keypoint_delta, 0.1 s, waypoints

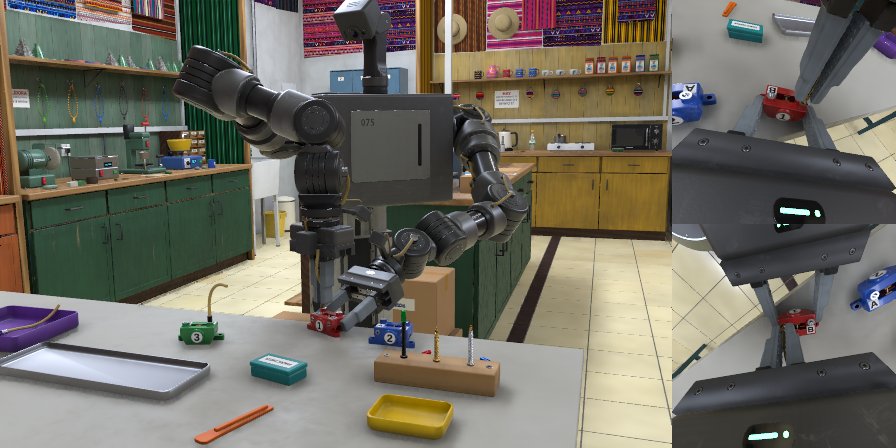R -28 290 1099, 0 100 -1, 71 -1 -70, 7. L -9 329 1090, -68 40 -62, -68 0 74, 54. Camera 347, 0 15 99, 100 2 0

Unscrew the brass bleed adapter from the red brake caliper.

R501496500505501495495501505 L500500500507499493493499507
